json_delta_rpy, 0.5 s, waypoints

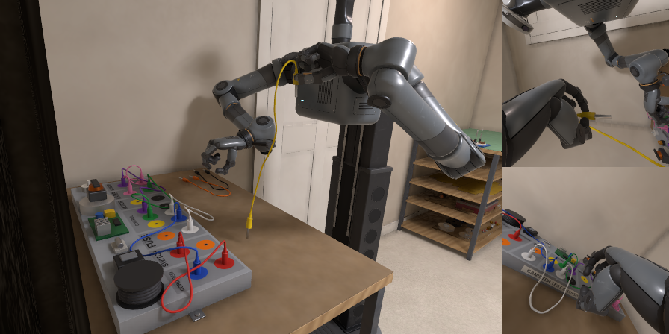R 502 22 136, 49 4 -87, 87 4 49, 9, tips 18 28 108, 26 65 108, 6 44 75, -13 40 67. L 358 214 418, 80 -48 -36, 28 83 -48, 1, tips 16 -33 108, 25 -56 108, 6 -46 63, -14 -43 56. Base. Camera 762 864 408, -40 -87 -28, -91 41 4

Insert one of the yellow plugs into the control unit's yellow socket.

{"right": {"position": {"x": -0.2, "y": -0.2, "z": 0.1}, "thumb": {"thumb_x": 0.1, "thumb_y": -0.1, "thumb_z": 0.6}, "index": {"index_x": -0.2, "index_y": 0.0, "index_z": 0.0}, "middle": {"middle_x": 0.0, "middle_y": 0.0, "middle_z": -0.1}, "ring": {"ring_x": -0.3, "ring_y": 0.3, "ring_z": 0.4}}, "left": {"position": {"x": 11.4, "y": -2.4, "z": -118.1}, "rotation": {"roll": 0.1, "pitch": 0.2, "yaw": 5.2}, "grip": 0.00, "thumb": {"thumb_x": 4.0, "thumb_y": -14.1, "thumb_z": -7.0}, "index": {"index_x": -1.0, "index_y": 12.0, "index_z": -8.1}, "middle": {"middle_x": 0.0, "middle_y": 1.0, "middle_z": 1.0}, "ring": {"ring_x": 0.1, "ring_y": 0.0, "ring_z": -0.3}}}
